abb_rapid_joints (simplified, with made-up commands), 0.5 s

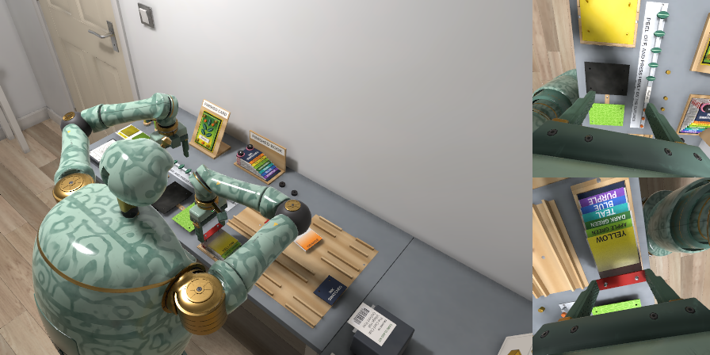R joints 105 4 -94 108 -123 105 -20, 384 49 63, 1 -1 -100, -100 0 -1, 80. L joints 108 64 -78 116 144 -129 0, 463 306 161, 1 0 -100, 99 -16 1, 88. Torso joints 211. Base. Camera -183 -674 1096, 56 49 -67, 66 -75 0
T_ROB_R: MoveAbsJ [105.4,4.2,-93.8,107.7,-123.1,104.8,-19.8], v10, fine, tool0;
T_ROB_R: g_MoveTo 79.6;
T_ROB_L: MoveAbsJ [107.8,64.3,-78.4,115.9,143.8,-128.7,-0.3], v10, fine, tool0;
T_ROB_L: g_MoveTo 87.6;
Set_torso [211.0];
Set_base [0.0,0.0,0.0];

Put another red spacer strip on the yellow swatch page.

T_ROB_R: MoveAbsJ [104.6,4.2,-94.7,107.5,-123.8,103.9,-19.8], v20, fine, tool0;
T_ROB_R: g_MoveTo 74.6;
Set_base [0.0,0.1,0.0];
